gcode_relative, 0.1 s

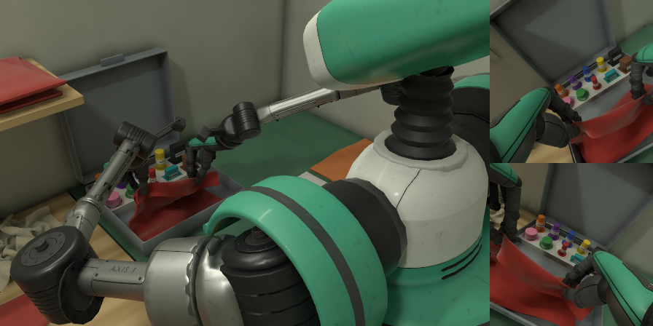R 615 -67 93, 3 24 -97, 100 6 5, 1, tips 15 36 126, 23 53 126, 7 52 126, -10 43 56, -22 42 51. L 619 77 129, -1 -15 -99, -100 1 0, 0, tips 15 -36 125, 25 -50 126, 6 -50 126, -10 -43 56, -22 -42 51. Base. Camera -194 457 789, 63 -53 -56, -64 -77 0

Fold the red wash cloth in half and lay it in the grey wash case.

T1 G91 G1 X0.4 Y-1.7 Z11.8 A-0.3 B0.0 C0.0 S0.0
T2 G91 G1 X-0.5 Y0.7 Z3.4
